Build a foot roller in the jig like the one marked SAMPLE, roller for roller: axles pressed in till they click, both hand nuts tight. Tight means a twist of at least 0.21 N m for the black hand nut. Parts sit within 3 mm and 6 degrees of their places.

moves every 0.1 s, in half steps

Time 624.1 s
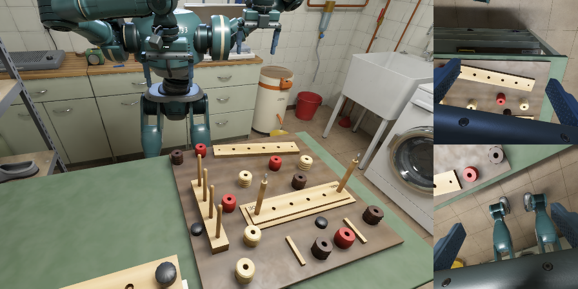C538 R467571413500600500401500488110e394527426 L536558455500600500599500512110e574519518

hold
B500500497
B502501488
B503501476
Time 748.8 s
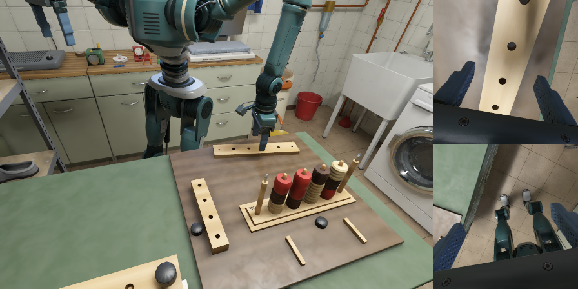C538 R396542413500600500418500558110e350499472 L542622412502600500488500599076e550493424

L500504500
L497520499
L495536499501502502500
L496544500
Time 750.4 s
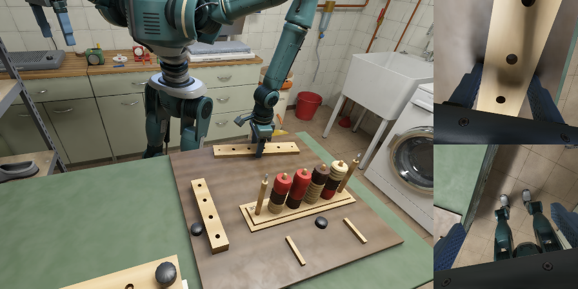C538 R396542413500600500418500558110e350499472 L541632412501600501489499599055e555504423

L502460492500498500500
L510452478500496500500
L514454464500496500500e462452483
L520454451499494498500e484462512
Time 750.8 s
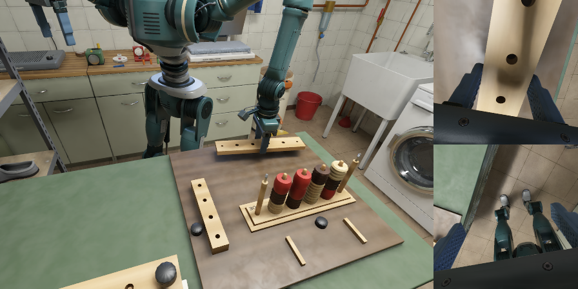C538 R396542413500600500418500558110e350499472 L543622406501600501487499599055e549495421

L525446439500492500500e510476545
L526436429499492503500e521484560
L528430424499492503500e518492552
L529430421500490500500e513498534
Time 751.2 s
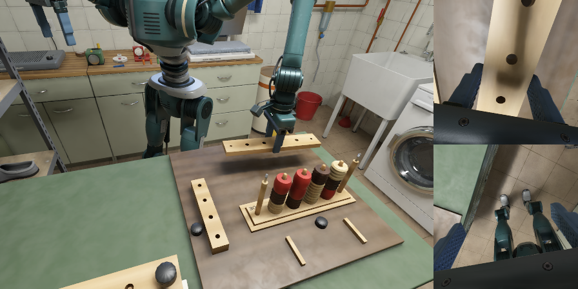C538 R396542413500600500418500558110e350499472 L549609391500600501480499598055e552491431

L530430420500490500500
L531432422500490500500
L531432422500490500500
L529436426500490500500
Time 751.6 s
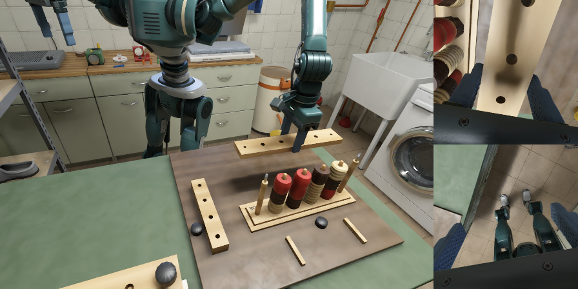C538 R396542413500600499418500558110e350499472 L555595375500600501473499596055e553492433

L523448440497492499500
L517464458
L509482479500498500500
hold
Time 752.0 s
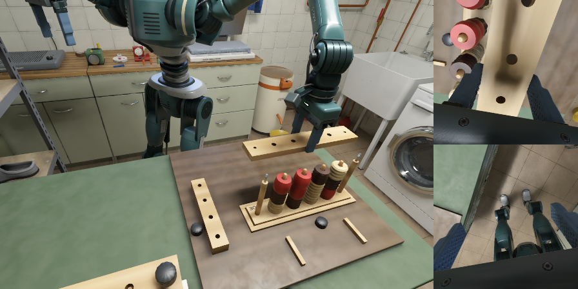C538 R396542413500600499418500558110e350499472 L558588368500600501470499595055e553493431

L500498500
hold
L502498499
L507498484
L512498465
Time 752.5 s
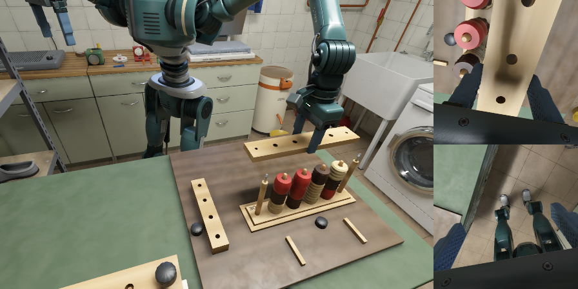C538 R396542413500600499418500558110e350499472 L559588366500600501470499595055e554494430

L518498443499500498500
L526498432
L522502441
L515508462
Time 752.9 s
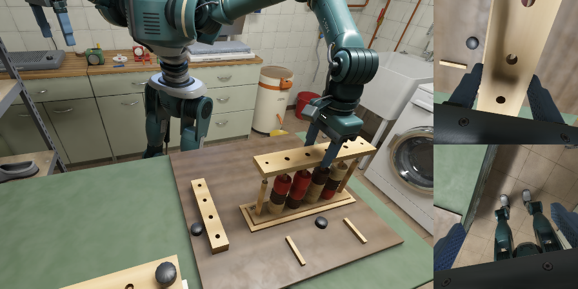C538 R396542413500600500418500558110e350499472 L563589354501600501470499595055e554502422

L506508483
hold
hold
hold
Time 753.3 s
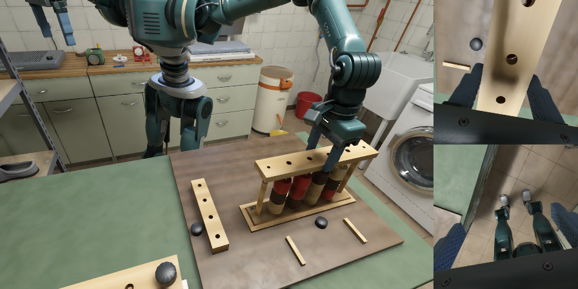C538 R396542413500600500418500558110e350499472 L564590352501600501470500595055e554504420

L499504498
L499510498
L499514498
L500516500
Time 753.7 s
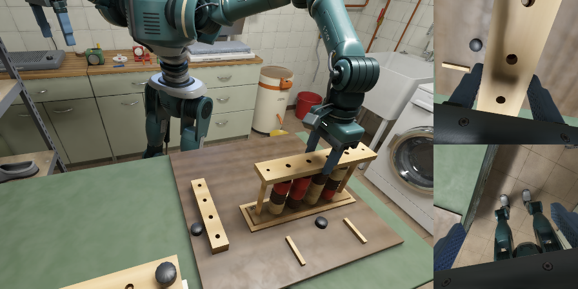C538 R396542413500600500418500558110e350499472 L564592352502600501469500595055e554505420

L498520501
L498520501
L500512500
hold
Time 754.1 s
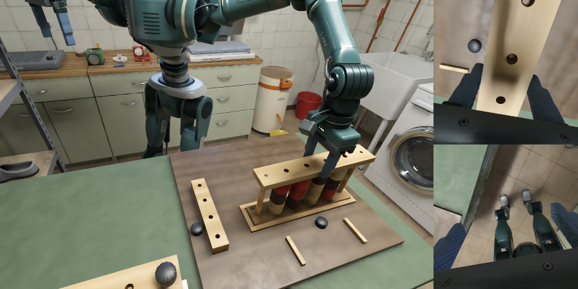C538 R396542413500600499418500558110e350499472 L564595352503600501470500595055e554506419

hold
hold
L500506500
L500508500
hold
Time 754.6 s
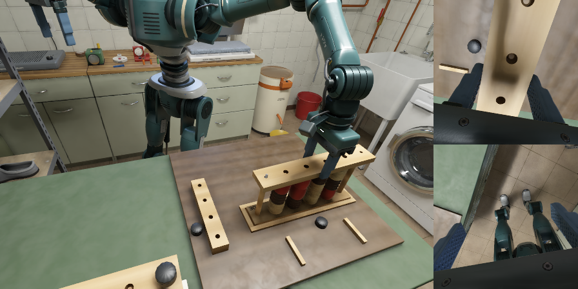C538 R396542413500600499418500558110e350499472 L564595352502600501470500595055e554507419

hold
L502502499
hold
L499502498
L496502500
L500504500
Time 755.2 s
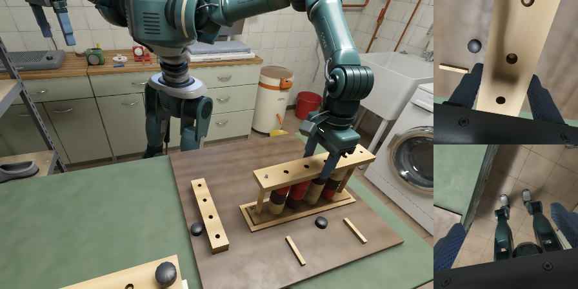C538 R396542413500600499418500558110e350499472 L564595352502600501470500595055e554507419

L505504501
L505504497
L502504496499498503500
L500504500498500501500
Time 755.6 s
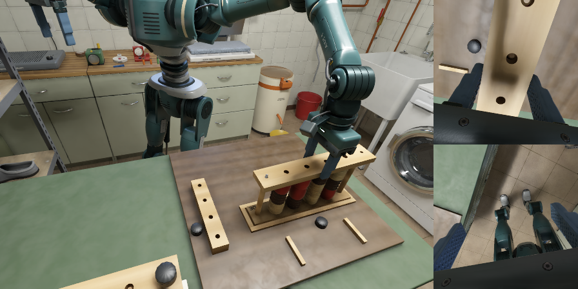C538 R396542413500600499418500558110e350499472 L564595352502600501469500595055e554507418

L498504504
L497506499499502503500
L498506497
L500506500501500502500
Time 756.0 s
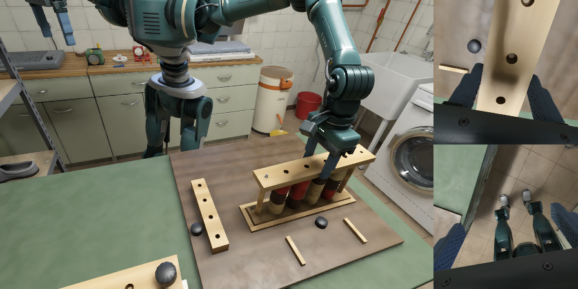C538 R396542413500600499418500558110e350499472 L564595352502600501470500595055e554507419

L504506502499496503500
L505506501
L505506497
L499508498500500500500
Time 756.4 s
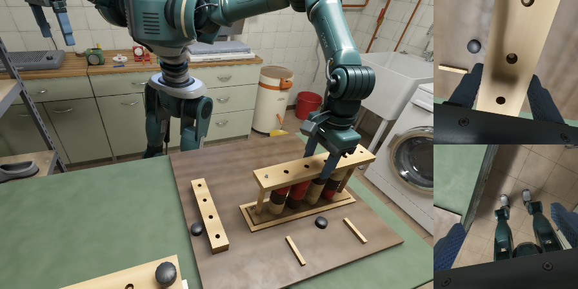C538 R396542413500600499418500558110e350499472 L564595352501600501469499595055e554507419

L496508500498502501500
hold
L500508500501500502500
hold
